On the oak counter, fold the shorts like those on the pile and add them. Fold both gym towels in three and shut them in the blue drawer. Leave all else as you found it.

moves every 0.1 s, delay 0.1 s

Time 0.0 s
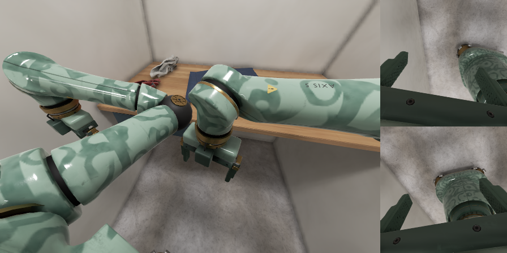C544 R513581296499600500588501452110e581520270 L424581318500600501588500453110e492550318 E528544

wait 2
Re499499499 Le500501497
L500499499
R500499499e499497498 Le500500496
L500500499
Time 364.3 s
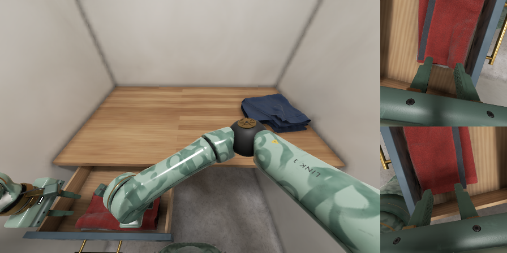C545 R461624281479597514501486599041e538559303 L404623281521597514500514401040e365528221 E500546

R517504507500499502500 L485505502500500498500
R521505508500499502500 L483506503500500498500
R522505509500500502500 L482506503500500498500
R521505509500500502500 L482506502500501498500
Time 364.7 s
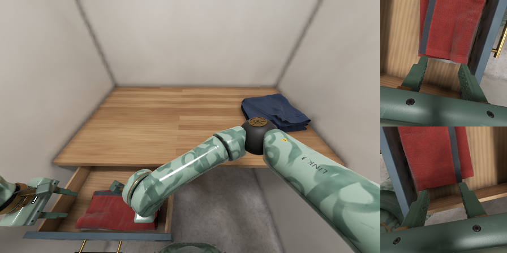C545 R469626284476596514500486599050e548561305 L397625282524596514500514401050e365528221 E500546

R518504507500500502500 L484505502
R514503506 L487504502500500499500
R508502503500500501500 L493502501
R503501501
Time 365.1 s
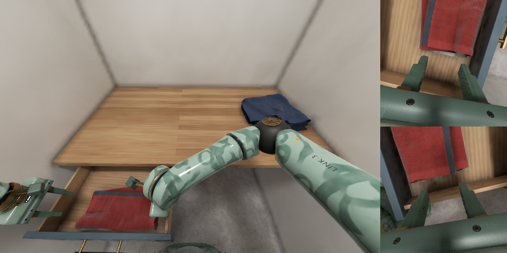C545 R474628287475596514500486599050e554562306 L392627283526596513499514401050e365528221 E500546

hold
hold
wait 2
Le501493507
Le501488510
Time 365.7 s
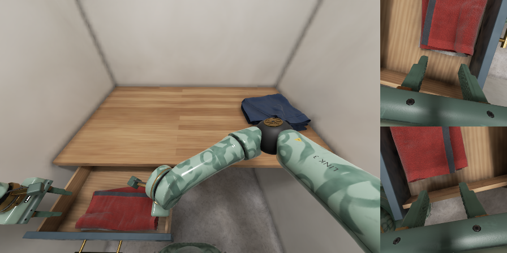C545 R475628287474596514500486599050e556562306 L392627283526596513499514401050e365527222 E500546

Le501488511
Le501489510
Le501489510
Le502488512
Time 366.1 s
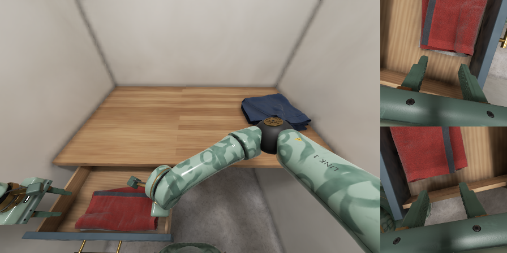C545 R475627287474596514500486599050e555562306 L392627283526596513499514401050e366522226 E500546

Le502488512
Le503488514
Le503487514
R501499500500500500520 L501500498501500500495e504487514
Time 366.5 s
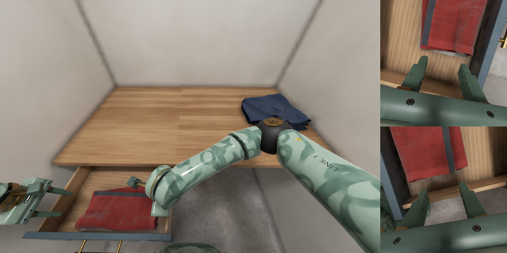C545 R475627287474596514500486599050e555562306 L391627283526596513499514401050e367517232 E500546

R506497500 L503497493504500500500e505485506
R512496500501500500500 L505496486507500500500e506483498
R516495500 L507494482510500500500e506483492
R517495501501500500500 L509495480511500501500e506485493
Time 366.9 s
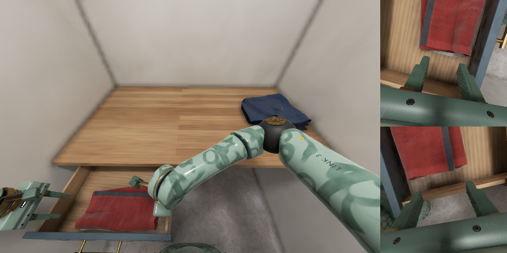C545 R478626287474595515500485599070e559561306 L393626279526595520499521402045e369510232 E500546

R519495501501500499500 L510496480512500501500e506484503
R521496501501500499500 L511497479512500500500e508484519
R523497502501500500500 L511497479513499500500e505492518
R525498502502500500500 L514497478515499500500
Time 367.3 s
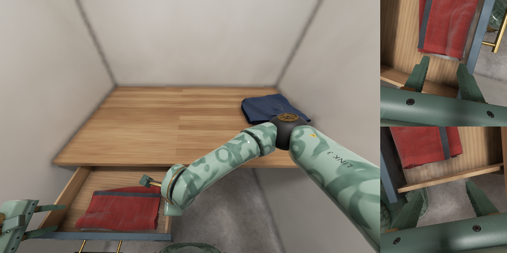C545 R486624288475595516500484599070e567559307 L397624270525590536499537407045e372504237 E500546

R526499501 L514498477516498502500
R528500501502500500500 L515501475517497502500
R530502502503500500500 L516505475518497503500
R532504503503500499500 L517508475519497503500
